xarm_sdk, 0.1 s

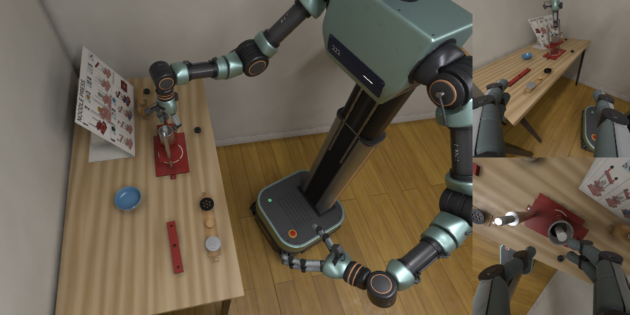R 602 -316 228, 3 -2 -100, 23 -97 3, 48, tips 0 -33 145, 12 32 147, -12 32 146. L 445 301 254, 29 -86 -41, -96 -27 -11, 126, tips 0 75 145, 12 -74 147, -12 -74 147. Base. Camera 792 426 1152, -31 -45 -84, -87 50 5
right.set_servo_cartesian([601.6, -315.8, 228.1, 178.2, -1.3, 13.5])
right.set_gripper_position(321)
right.move_thumb(0.0, -32.8, 145.5)
right.move_index(11.5, 32.2, 146.6)
right.move_middle(-11.5, 31.8, 146.2)
left.set_servo_cartesian([445.2, 301.1, 254.4, -164.7, -64.7, -88.2])
left.set_gripper_position(850)
left.move_thumb(0.0, 75.1, 145.4)
left.move_index(11.5, -74.1, 146.5)
left.move_middle(-11.5, -74.1, 146.5)
base.move(0.0, 0.0, 0.0)

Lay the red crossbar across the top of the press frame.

right.set_servo_cartesian([567.0, -285.1, 220.4, 178.5, -0.8, 20.0])
right.set_gripper_position(323)
right.move_thumb(0.0, -32.9, 145.4)
right.move_index(11.5, 32.4, 146.5)
right.move_middle(-11.5, 31.6, 146.1)
left.set_servo_cartesian([444.5, 301.5, 254.5, -164.6, -64.6, -88.2])
base.move(-0.1, 0.0, 0.0)
